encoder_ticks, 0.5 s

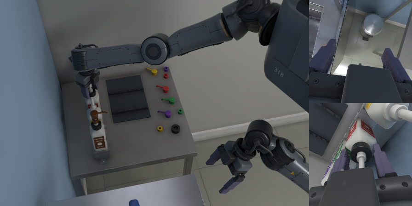R joints 54 27 56 24 68 -56 130, 452 -664 972, 0 0 -100, 93 37 0, 50. L joints 12 18 -57 132 -1 -100 45, 350 -2 1124, 47 -15 -87, -30 -96 0, 94. Torso joints 625. Base. Camera 864 371 2243, -36 -51 -78, -81 58 0
2660,2351,2684,2321,2825,1412,3523,50,2180,2257,1401,3546,2031,909,2556,94,625,0,0,2048

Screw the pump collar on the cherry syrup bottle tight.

2571,2333,2535,2409,2748,1230,2933,50,2180,2257,1400,3545,2031,911,2558,94,626,0,0,2048
